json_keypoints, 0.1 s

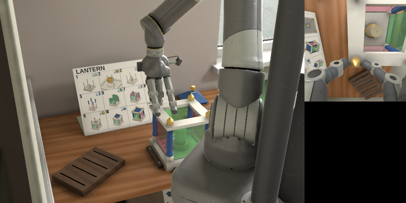R 447 -269 203, 0 0 -100, -74 67 0, 32, tips 0 -28 176, 30 125 157, 0 27 178, -30 125 157. Base. Camera -166 780 793, 46 -77 -44, -86 -51 -1
{"arm": {"points": [446.9, -269.4, 323.5, 466.7, -286.4, 203.5, 428.3, -251.8, 203.4], "thumb": [0.0, -28.5, 175.9], "index": [30.3, 124.8, 156.9], "middle": [0.0, 26.5, 178.0], "ring": [-30.3, 124.5, 156.8]}, "base": [0.0, 0.0, 0.000]}

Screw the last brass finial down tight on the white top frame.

{"arm": {"points": [446.6, -269.2, 323.5, 464.5, -284.7, 203.6, 429.7, -253.0, 203.5], "thumb": [0.0, -24.5, 175.9], "index": [30.3, 123.9, 157.6], "middle": [0.0, 22.5, 178.0], "ring": [-30.3, 124.6, 156.7]}}
